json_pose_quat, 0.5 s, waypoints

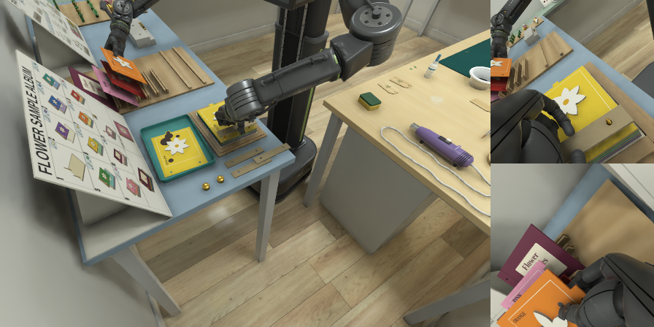R 561 -283 895, 30 95 -5, 68 -25 -69, 0, tips 13 36 104, 21 44 105, 6 44 106, -8 35 47, -19 35 42. L 469 232 846, -12 2 -99, 18 98 0, 9, tips 14 -23 91, 16 -53 92, 6 -37 54, -8 -35 48, -18 -35 44. Base. Camera 845 656 1368, -45 -46 -77, -72 69 1
{"right": {"position": [0.561, -0.283, 0.895], "rotation": [0.585, -0.701, -0.181, -0.365], "gripper": 0.000, "thumb": [0.013, 0.036, 0.104], "index": [0.021, 0.044, 0.105], "middle": [0.006, 0.044, 0.106], "ring": [-0.008, 0.035, 0.047], "little": [-0.019, 0.035, 0.042]}, "left": {"position": [0.469, 0.232, 0.846], "rotation": [0.059, -0.089, -0.994, -0.004], "gripper": 0.009, "thumb": [0.014, -0.023, 0.091], "index": [0.016, -0.053, 0.092], "middle": [0.006, -0.037, 0.054], "ring": [-0.008, -0.035, 0.048], "little": [-0.018, -0.035, 0.044]}, "base": [0.000, 0.000, 0.000]}

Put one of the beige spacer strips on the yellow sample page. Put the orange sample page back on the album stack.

{"right": {"position": [0.561, -0.282, 0.895], "thumb": [0.018, 0.071, 0.081], "index": [0.016, 0.028, 0.096], "middle": [0.004, 0.026, 0.093], "little": [-0.018, 0.036, 0.042]}, "left": {"position": [0.471, 0.233, 0.842], "rotation": [0.063, -0.088, -0.994, -0.008], "gripper": 0.000, "thumb": [0.015, -0.027, 0.089], "index": [0.016, -0.047, 0.090], "ring": [-0.008, -0.034, 0.049], "little": [-0.017, -0.034, 0.045]}, "base": [0.001, 0.000, -0.001]}
